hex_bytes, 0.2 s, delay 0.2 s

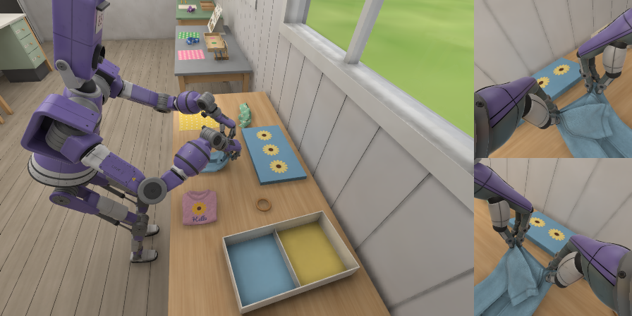R -5 739 778, -6 97 21, 91 -3 42, 0, tips 16 38 125, 22 51 126, 3 52 125, -13 47 122. L -21 737 887, 2 98 -22, -100 3 4, 0, tips 15 -38 125, 22 -49 125, 4 -51 125, -12 -47 122. Base. Camera 841, 3 70 71, 100 -4 0

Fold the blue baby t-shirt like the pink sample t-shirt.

85773C7887F67FC80EFFF8008008008008008008008008008008008008498BC781800800800FE9800800800800800800800800800800800800800800800
